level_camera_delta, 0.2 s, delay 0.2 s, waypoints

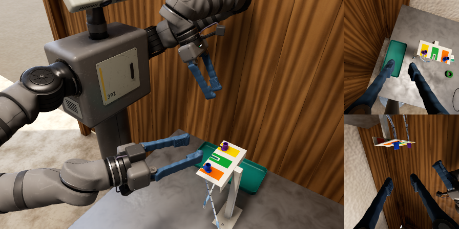R 40 425 432, 90 6 43, -43 0 90, 47. L 123 409 668, 44 86 -24, -48 0 -88, 36. Camera 759, 0 60 80, 100 0 0

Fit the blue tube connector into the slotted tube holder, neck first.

done
